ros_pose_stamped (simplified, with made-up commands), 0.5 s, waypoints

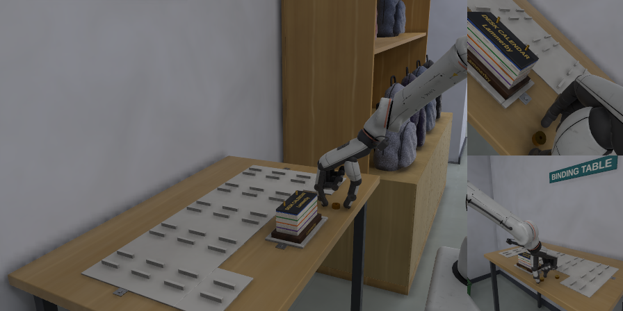R 466 -149 18, 1 1 -100, 98 19 1, 23, tips 21 35 177, 22 99 178, 9 62 105, -14 57 94, -30 56 85. Base. Camera 137 1026 542, 47 -83 -30, -88 -48 -5
pose: {position: {x: 0.4663, y: -0.1491, z: 0.0175}, orientation: {x: 0.637, y: 0.771, z: 0.004, w: 0.000}}
gripper: {position: 0.0235}
thumb: {thumb_x: 0.0214, thumb_y: 0.0354, thumb_z: 0.1767}
index: {index_x: 0.0217, index_y: 0.0986, index_z: 0.1784}
middle: {middle_x: 0.0089, middle_y: 0.0617, middle_z: 0.1052}
ring: {ring_x: -0.0141, ring_y: 0.0575, ring_z: 0.0935}
little: {little_x: -0.0304, little_y: 0.0556, little_z: 0.0847}
base: {forward: 0.0000, left: 0.0000, turn_left: 0.000}

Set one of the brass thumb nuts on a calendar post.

pose: {position: {x: 0.4658, y: -0.1493, z: 0.0174}, orientation: {x: 0.637, y: 0.771, z: 0.004, w: 0.000}}
gripper: {position: 0.0126}
thumb: {thumb_x: 0.0214, thumb_y: 0.0437, thumb_z: 0.1767}
index: {index_x: 0.0217, index_y: 0.0894, index_z: 0.1787}
middle: {middle_x: 0.0087, middle_y: 0.0619, middle_z: 0.1046}
ring: {ring_x: -0.0142, ring_y: 0.0575, ring_z: 0.0937}
little: {little_x: -0.0298, little_y: 0.0553, little_z: 0.0844}
base: {forward: 0.0000, left: 0.0001, turn_left: 0.000}
